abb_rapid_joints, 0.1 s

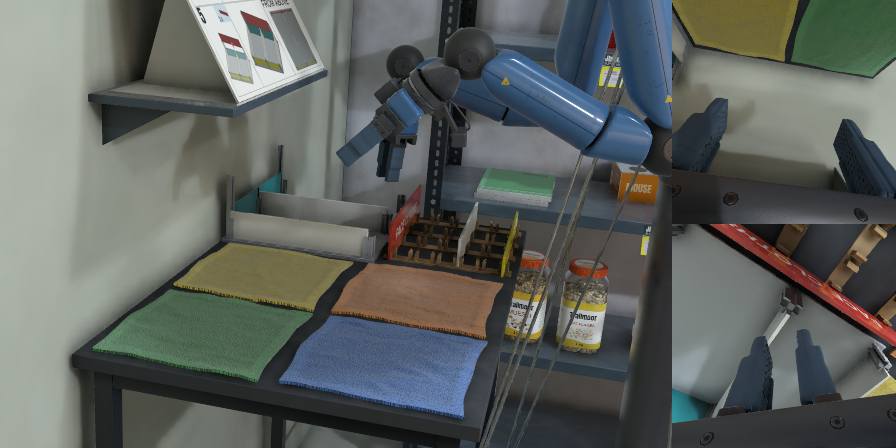R joints -5 -1 108 0 -102 -38, 440 -186 955, 8 0 -100, -68 73 -6, 24. L joints 12 -27 144 9 -72 -11, 403 250 1097, 71 0 -71, 1 100 1, 94. Torso joints 822. Base. Camera 83 1574 1395, 24 -92 -30, -96 -27 6
T_ROB_R: MoveAbsJ [-4.9,-1.4,108.1,-0.4,-102.0,-38.5], vmax, fine, tool0;
T_ROB_R: g_MoveTo 24.0;
T_ROB_L: MoveAbsJ [11.7,-27.0,143.7,8.6,-72.3,-11.4], vmax, fine, tool0;
T_ROB_L: g_MoveTo 94.0;
Set_torso [821.5];
Set_base [0.0,0.0,0.0];

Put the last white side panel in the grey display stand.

T_ROB_R: MoveAbsJ [-5.1,-4.9,111.8,-0.2,-102.7,-45.7], vmax, fine, tool0;
Set_base [0.0,-0.2,0.0];
